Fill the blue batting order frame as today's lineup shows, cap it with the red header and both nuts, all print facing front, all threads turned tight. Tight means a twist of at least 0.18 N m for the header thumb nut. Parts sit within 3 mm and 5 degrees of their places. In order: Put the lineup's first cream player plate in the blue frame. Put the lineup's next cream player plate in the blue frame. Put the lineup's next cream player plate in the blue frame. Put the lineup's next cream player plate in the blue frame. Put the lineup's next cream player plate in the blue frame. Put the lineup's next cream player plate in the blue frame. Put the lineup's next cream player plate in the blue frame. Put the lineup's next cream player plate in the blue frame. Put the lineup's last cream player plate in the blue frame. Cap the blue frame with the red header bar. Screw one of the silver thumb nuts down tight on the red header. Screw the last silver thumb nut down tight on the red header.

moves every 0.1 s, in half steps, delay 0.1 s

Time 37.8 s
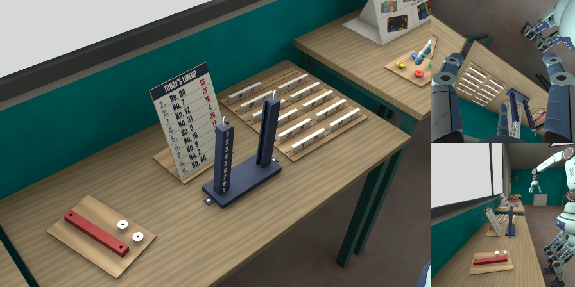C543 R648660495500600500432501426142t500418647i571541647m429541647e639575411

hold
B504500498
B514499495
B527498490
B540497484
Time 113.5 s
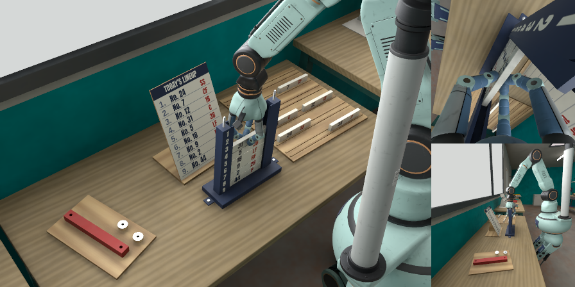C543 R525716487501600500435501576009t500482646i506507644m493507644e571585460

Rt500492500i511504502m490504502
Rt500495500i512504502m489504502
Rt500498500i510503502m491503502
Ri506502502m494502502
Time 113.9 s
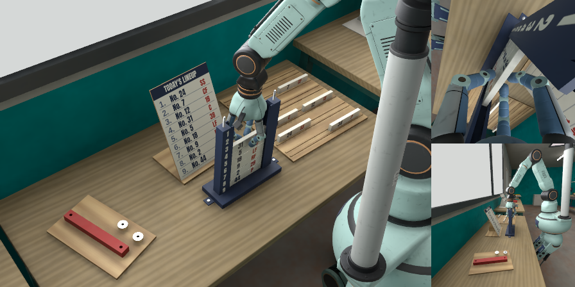C543 R525716487501600500435501576025t500475647i515510645m485510645e571585460

Rm497501501
hold
hold
R500486500
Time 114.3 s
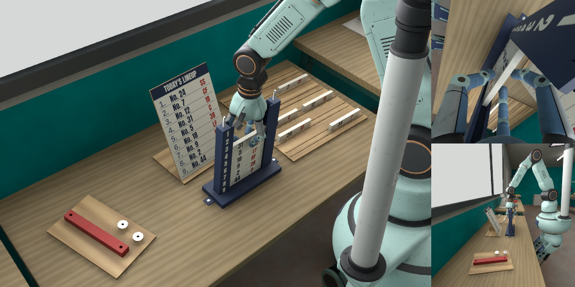C543 R525716487501600500435500576032t500475647i521512647m479512646e571585460

R501472498
R509460489
R522458475
R541472454
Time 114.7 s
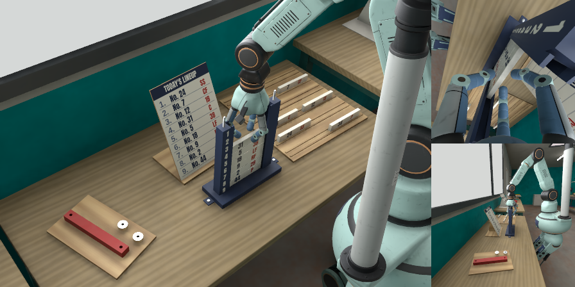C543 R526709485500600500435500576032t500475647i521512647m479512646e575582457

R558490441
R573504455
R581512484
R585518522
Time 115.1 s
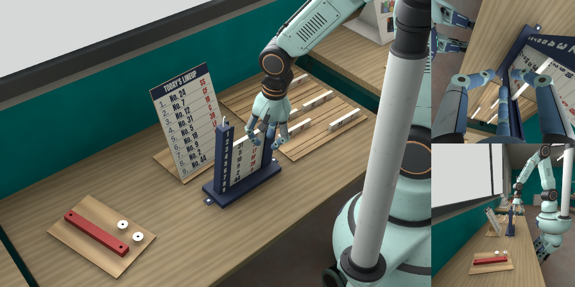C543 R540708475500600500435500576032t500475647i521512647m479512646e585577450

R585522552500502500500
R580522565
R576522573
R571524578
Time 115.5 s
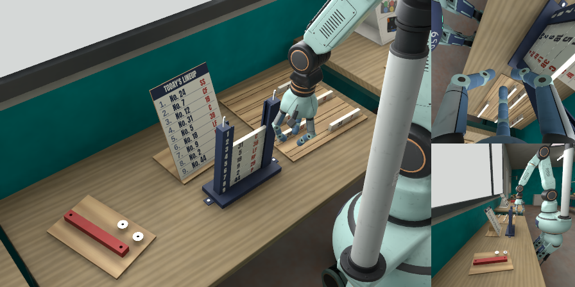C543 R558712487500600500436500577032t500475647i521512647m479512646e590576452

R564524584501502498500
R556524592
R549524596502502499500
R542524601
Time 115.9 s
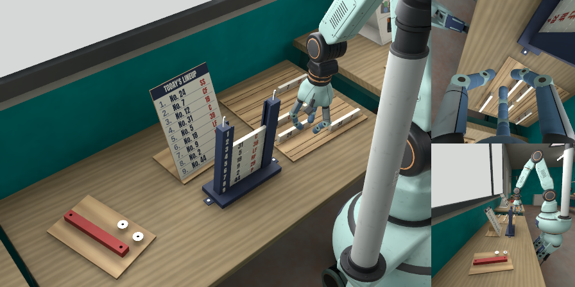C543 R571717505500600500437500577032t500475647i521512647m479512646e589579463

R537524604
R531524606
R531524606502502499500
R531524606
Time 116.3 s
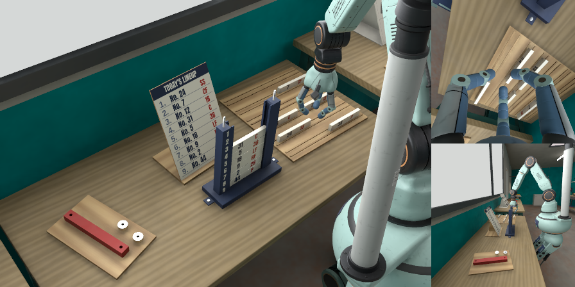C543 R579722527500600500437500578032t500475647i521512647m479512646e590587478

R530524604502502499500
R530524604
R530524604
R532526603502502499500
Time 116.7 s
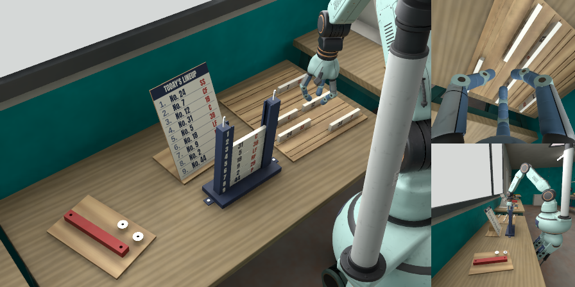C543 R586728550500600500438500579032t500475647i521512647m479512646e592597493

R531528599
R527538590
R522546575
R512544544
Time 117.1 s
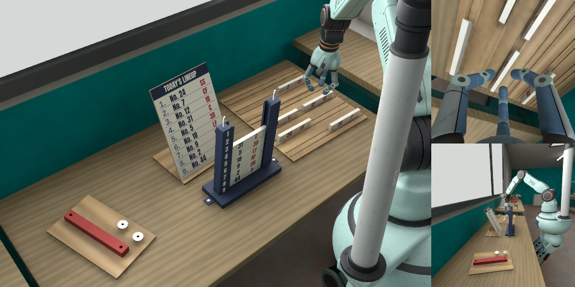C543 R592735570500600500439500579032t500475647i521512647m479512646e595610506

R505534519
R501518504
hold
hold
